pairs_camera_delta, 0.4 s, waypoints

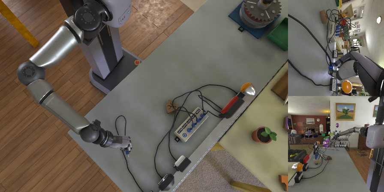R -73 225 956, 19 66 73, 98 -18 -9, 2, tips 12 28 104, 13 49 106, 6 37 55, -8 34 50. Base. Camera 1937, 1 -27 -96

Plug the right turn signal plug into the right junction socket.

position x=+80 y=-27 z=-30 rotation rx=+24.3 ry=+13.8 rz=+14.5 grip=-2 thumb thumb_x=+2 thumb_y=+16 thumb_z=-6 index index_x=+3 index_y=-17 index_z=-7 middle middle_x=+0 middle_y=+1 middle_z=-2 ring ring_x=+0 ring_y=+1 ring_z=-2 | base forward=+0 left=+0 turn_left=+0.0
